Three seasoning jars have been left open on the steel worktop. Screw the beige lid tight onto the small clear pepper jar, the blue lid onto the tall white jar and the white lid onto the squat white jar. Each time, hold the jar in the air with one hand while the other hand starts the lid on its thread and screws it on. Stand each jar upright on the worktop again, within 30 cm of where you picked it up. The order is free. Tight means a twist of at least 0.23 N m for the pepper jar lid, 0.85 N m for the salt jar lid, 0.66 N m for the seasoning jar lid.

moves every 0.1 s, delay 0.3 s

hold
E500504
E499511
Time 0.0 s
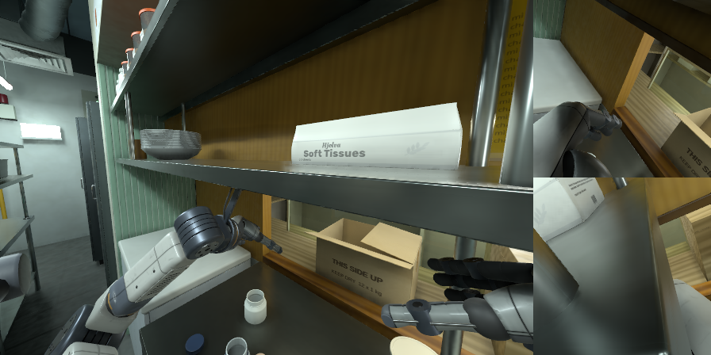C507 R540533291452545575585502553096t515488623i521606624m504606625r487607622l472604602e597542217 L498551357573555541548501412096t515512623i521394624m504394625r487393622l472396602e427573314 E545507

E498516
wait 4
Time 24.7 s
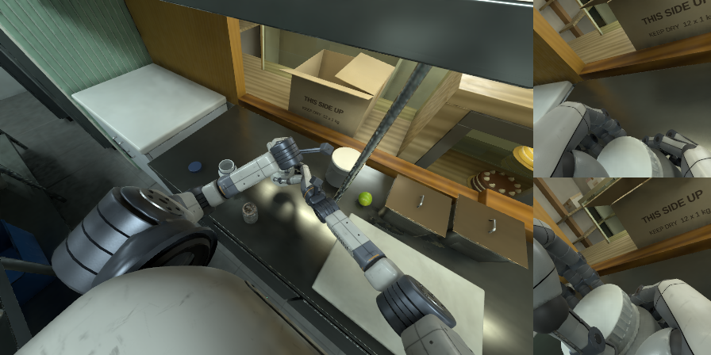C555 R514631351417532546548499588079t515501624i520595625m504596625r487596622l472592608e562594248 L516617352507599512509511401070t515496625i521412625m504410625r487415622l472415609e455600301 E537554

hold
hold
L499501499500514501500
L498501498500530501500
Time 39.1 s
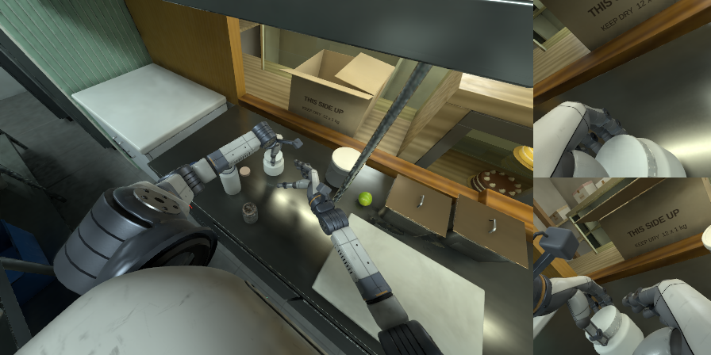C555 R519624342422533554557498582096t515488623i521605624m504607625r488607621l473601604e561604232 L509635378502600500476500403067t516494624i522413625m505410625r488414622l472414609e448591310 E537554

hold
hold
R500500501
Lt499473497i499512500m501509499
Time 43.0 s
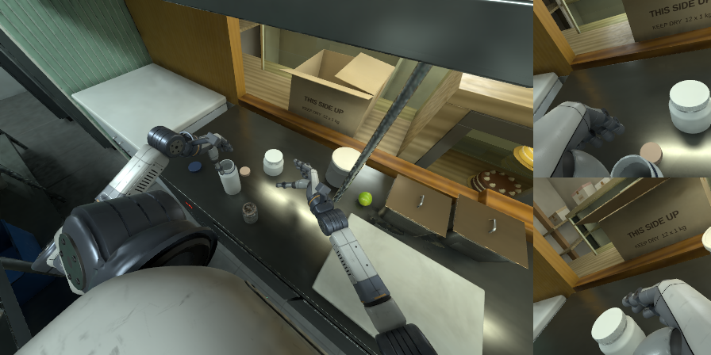C555 R518623342423533555557498582096t515488623i521605624m504607625r488607621l473601604e560604231 L465615352530595499484505401083t516502625i521404626m504403625r487404621l472403606e412585271 E537554

Lt500498500i500501500
Lt500489500i500506500m500504500
Lt500504499i500499499m500501500
Lt500496500i500501500m500503500r500506500l500505502
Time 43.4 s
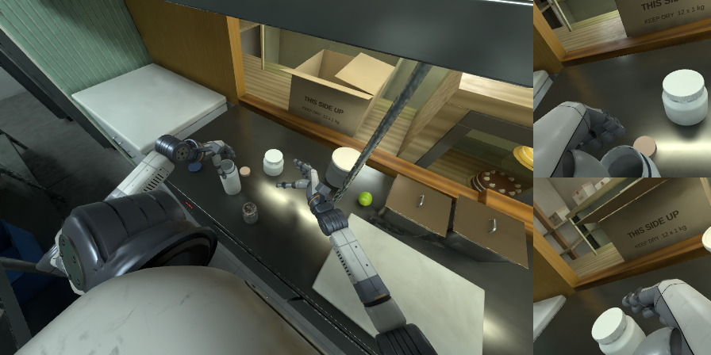C554 R518623342423533555557498582096t515488623i521605624m504607625r488607621l473601604e560605231 L466621352530595498482504402074t515496625i521408626m504407625r487407621l472406607e413587270 E537554

Lt500500499i500503500m500505500
Lr500506500l500505501
Lt500498500m500505500r500506500l500504500
Lt500496500i500503500m500505500r500505500l500504500
Li500503500m500505500r500505500l500504500
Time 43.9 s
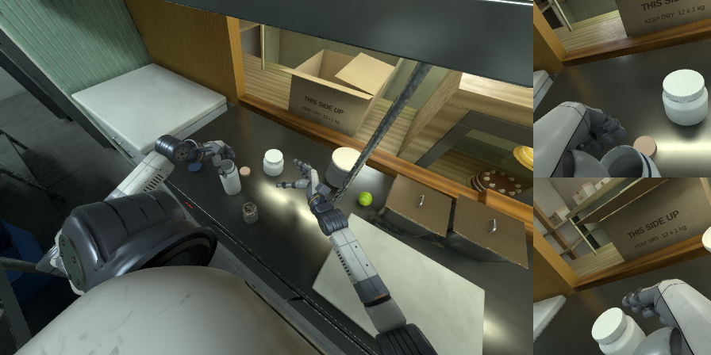C554 R518623342423533555557498582096t515488623i521605624m504607625r488607621l473601604e560604231 L466621352530595498482504402067t515493625i521410626m504411625r487412621l472410609e413587270 E537554

Lt500497500i500504500m500505500r500505500l500505500
Lt500496500i500504500m500505500r500505500l500504500
Lt500496500i500504500m500505500r500505500l500504500
Lt500496500i500504500m500505500r500505500l500504500
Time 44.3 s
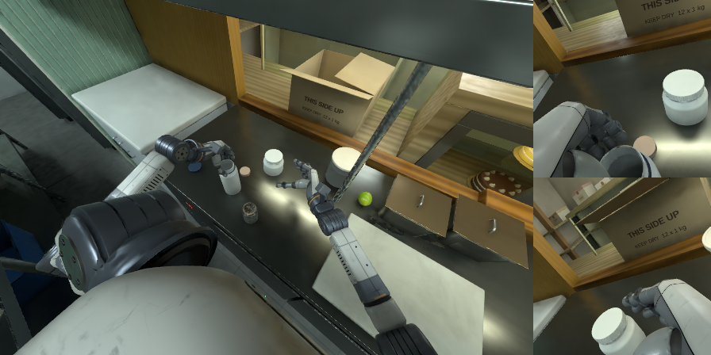C554 R518623342423533555557498582096t515488623i521605624m504607625r488607621l473601604e560604231 L466621352530595498482504402058t515489625i521415626m504417625r487418621l473416609e413587270 E537554

Lt500496500i500505500m500499500r500505500l500504500
Lt500501500i500505500r500504500l500504500
Li500506500r500504500l500504500
Li500503500r500504500l500504500
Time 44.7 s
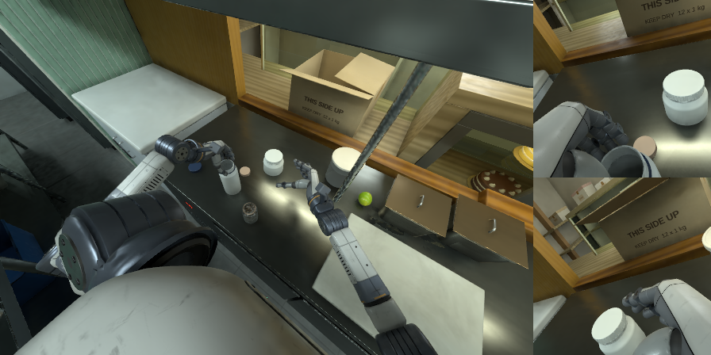C554 R518623342423533555557498582096t515488623i521605624m504607625r488607621l473601604e560604231 L466621352530595498482504402050t515486625i521420626m504422626r487424621l473421609e413587270 E537554

Lt500489499i500505499m500503499r500499500l500501500
Lt501478497i500509498m500506499
Lt502472494i499514497m500507499
Li499515497m500507499
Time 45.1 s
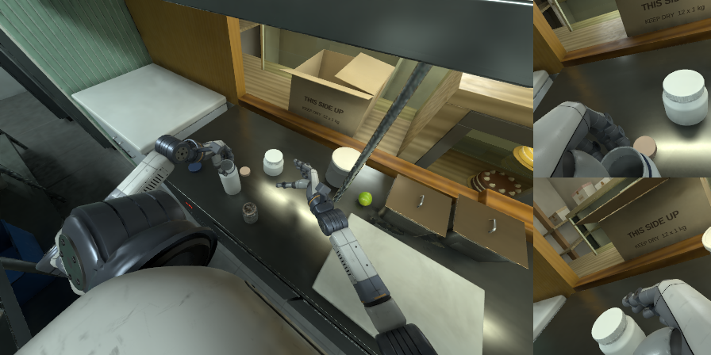C554 R518623342423533555557498582096t515488623i521605624m504607625r488607621l473601604e560604231 L466621352530595498482504402050t515487625i521425626m504420625r487430621l473426609e413587270 E537554

Lt502475494i499518496m500510498r500503500l500502500
hold
Lt502475494
R498499501t500503501i500498501m500497500r500497500l499501499 L500499500r501503500
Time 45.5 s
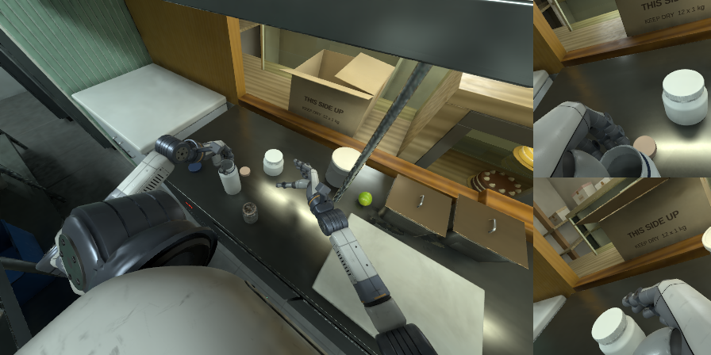C554 R518623342423533555557498582096t515488623i521605624m504607625r488607621l473601604e560605231 L466621352530595498482504402045t515482624i521424626m504421625r487427621l473426609e413587270 E537554

R486497504500495501500 L500491500
R473494508500490502500 L503482500
R463494511500486502500 L520481501500499500500
R460498512500484501500 L538484500500498500500
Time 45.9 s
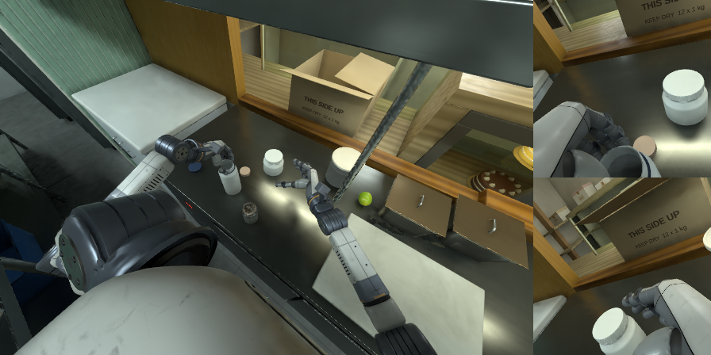C554 R517622342422533554557499582096t515489623i521604625m504605625r488605622l473600604e560605231 L466621352530595498482504402044t515483624i521425625m504422625r487429622l473428609e413587270 E537554

R468504512500489500500 L549486498500497500500
R476507511 L553487495500497499500
R480506508 L550487492501498499500r500503499
R485505505 L541487491
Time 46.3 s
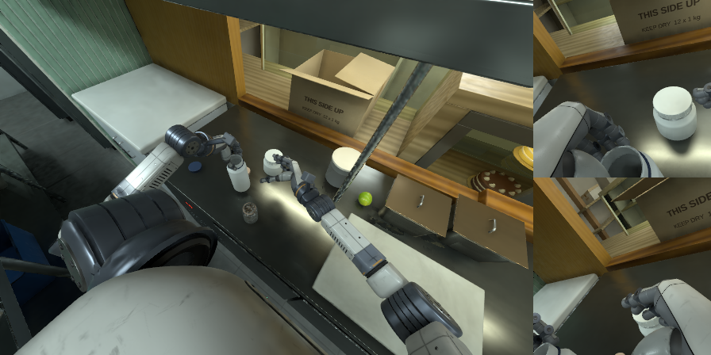C555 R501621346412530537538499592096t515491624i521603625m504604625r488604622l473599605e563595246 L477614352530596499484504401044t515483624i521425625m504422625r488429622l473428609e414587276 E537554

R492503503 L523491494
L507496498
hold
R500500499
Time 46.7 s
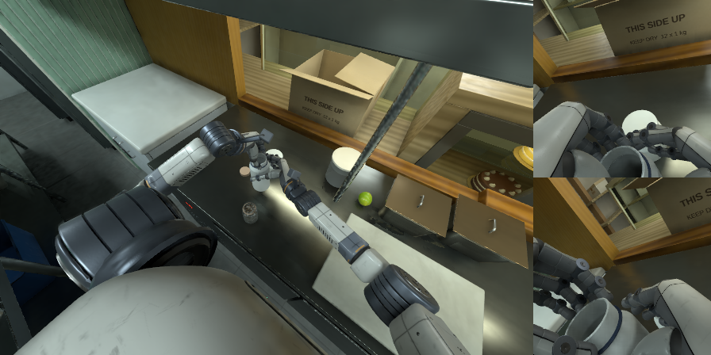C555 R493623350411530535537499593096t515491624i521603625m504604625r488604622l473599605e557592252 L496609348530595500487505401044t515483625i521425625m504422625r487430622l473428609e422589290 E537554

Rt500505500i500494500m500494500r500495500l500494503
R499503499
R497505498t500505500i500495500m500494500r500495500l500495502
Rt499505500i500495500m500494500r500495500l500496502
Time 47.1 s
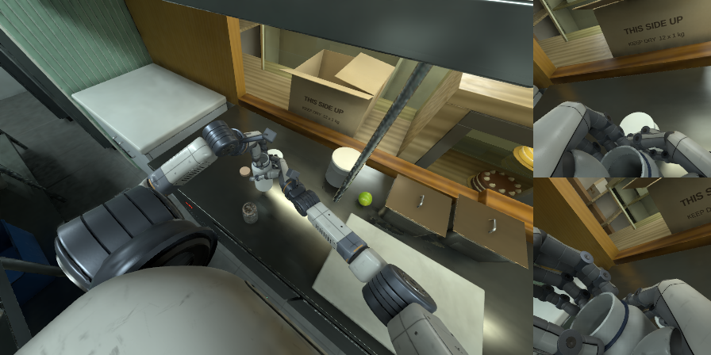C555 R493623350412531535537499593096t515491624i521603625m504604625r488604622l473599605e556592252 L497608348530595500487504401044t515483625i521425625m504422625r487430621l473428609e423589292 E537554

Rt499506500i500494500m500494500r500495500
Rt500506500m500495500r500495500l500493501
Rt500505500i500495500m500495500r500495500l500495500
Rt500505500i500494500m500495500r500495500l499498500
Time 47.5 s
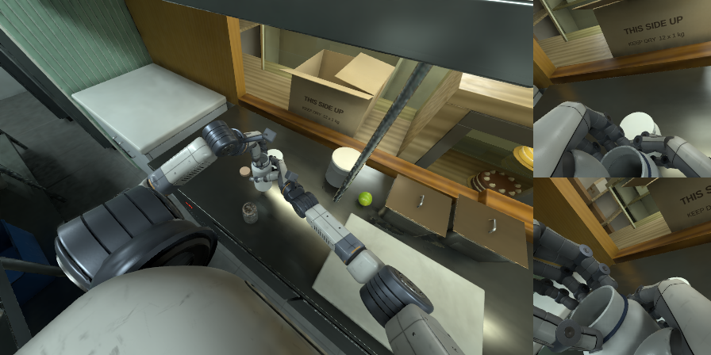C555 R492625349412531535537499593081t515498624i521595625m504595625r488597621l473592608e555593252 L497608348530595500487504401044t515483625i521425625m504422625r487430621l473428609e423589291 E537554

Rt500505500i500494500m500495500r500495500l499506498 L500499500500499500500
Rt500505500i500495500m500495500r500495500 Lt501473494
Rt500505500i500495500m500495500r499495500
Rt500505500i500495500m500495500r499495500
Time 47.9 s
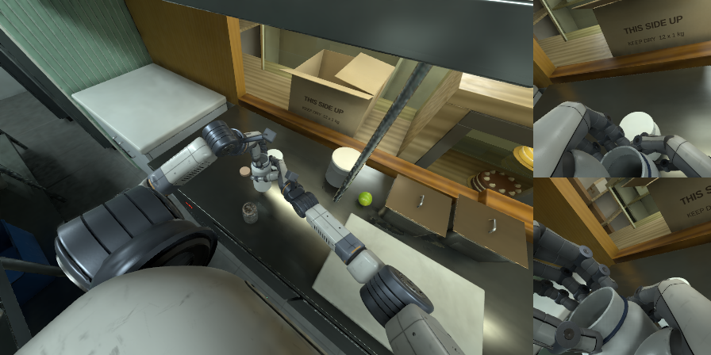C555 R492625349412531535537499593068t515505624i521587625m504589625r488590621l473584611e555593252 L497609348530595500487504401044t515483625i521425625m504422625r487430621l473428609e423589291 E537554

Rt500499500i500495500m500495500r500495500
R500501500t500499500i500495500m499500500r501500500
Rt501513500i500495500m500498500r500499500
Rt503540492i500484497m500492498r500496500l499502500
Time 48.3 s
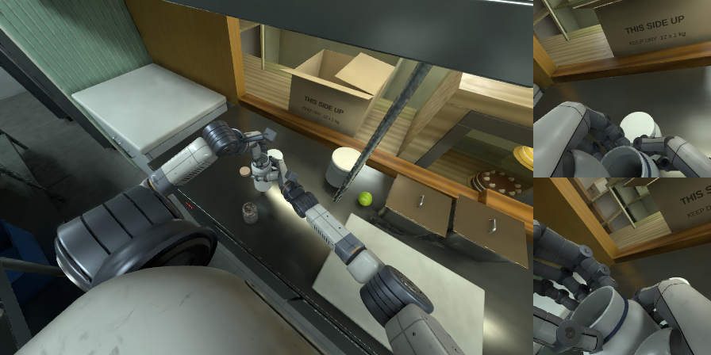C555 R492625349412531535537499593059t515508624i521582625m504583625r487585621l473587610e555593252 L497608348530595500487504401044t515483625i521425625m504422625r487430621l473428609e423589292 E537554

Rt506558479i500472493m501484496r500492500l499501500
Rt506560474i499468491m500482496r500490499l499500500
Rt506559473i499465490m500479495
R502500500499500501500t505555475m500479495r501488499l500497501 L499500499t498480496i500513498m501507499r500501500
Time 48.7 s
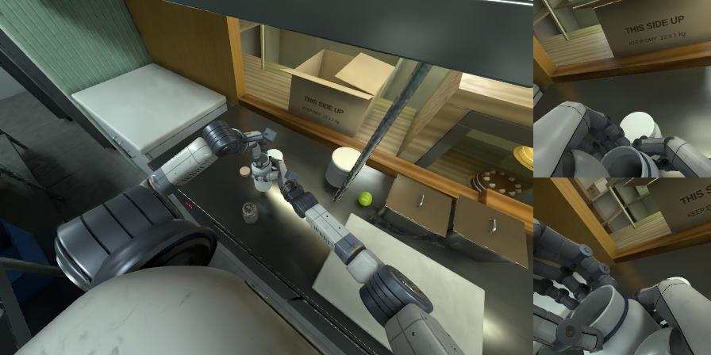C555 R492625349412531535537499593053t515512624i521579625m504582625r488585622l473588610e555593252 L497608348530595500487504401044t515483625i521425625m504422625r487430621l473428609e423589292 E537554

Rl501497501 Lt498494499i500505499m500502499
Lt499502500i500499500m500499500r500499500l500499500
Lt499504500i500498500m500497500r500496500l500496500
Lt499505500i500496500m500495500r500494500l500494500
Lt498517499i500485499m500484499r500482501l500483499
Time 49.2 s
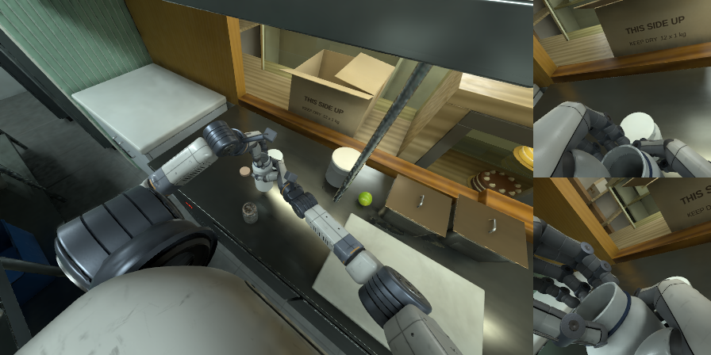C555 R492625349412531536537499593047t516517623i522578625m504580625r488585621l472588610e554593252 L497608348530595500488504401045t518483625i521424626m504422626r487430621l473428609e423590292 E537554

R500498500 Li499482499m500487500r500481500l500483499
Lt498510500i500488500m500492500r500484500
Lt499502500i500497500
Li500502500l500497499
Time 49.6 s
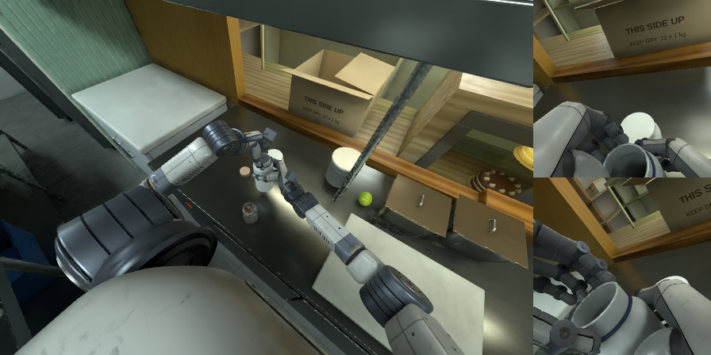C555 R492625349412530535537500593047t516516624i521578624m504580625r488585621l472588610e555593252 L497608348530595500487504401060t517491625i521417626m504414625r487422622l473420610e423589292 E537554

Rt504555474l502498500 L500499500
L501492500500499501500i500501500
L498486501501498501500
L482492506502495503500
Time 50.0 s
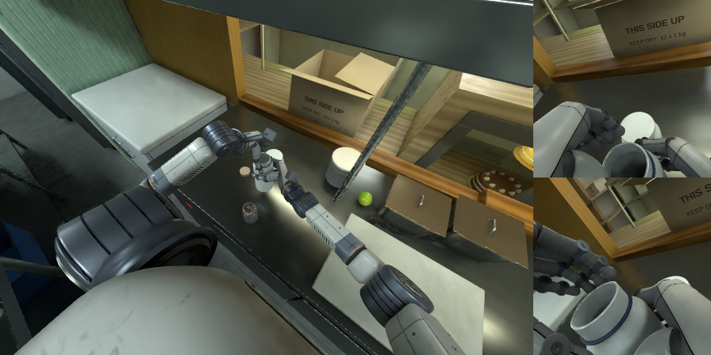C555 R492625349411530535537500593047t516516624i521578624m504580625r488585621l472588610e555593252 L497608348530595500487504401079t515500624i521406625m504406625r487406622l473406607e423589291 E537554

L464502513503492504500
L454513516504490506500
L451520517505488507500
L449524517506487507500
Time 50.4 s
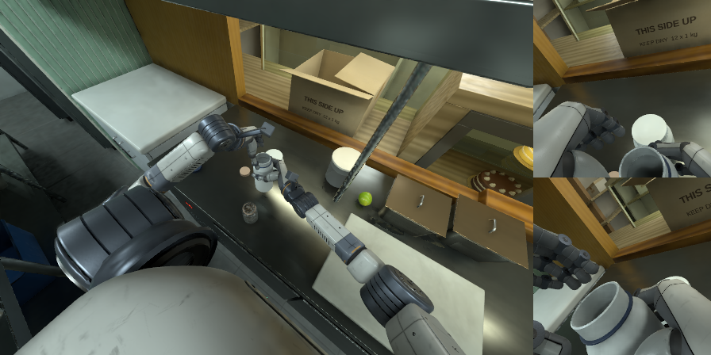C555 R492625349411530535537500593047t517516623i521577624m504580625r488584622l473587610e555593252 L491605350527596504493506400078t515500624i521407625m504406625r487406622l473405607e422588293 E537554

L449525517506487508500
Rt502556474r501489499l502500500 L449525516506486509500e497503478
L450525515506486508500e499504481
L450527514506487508500e502506483
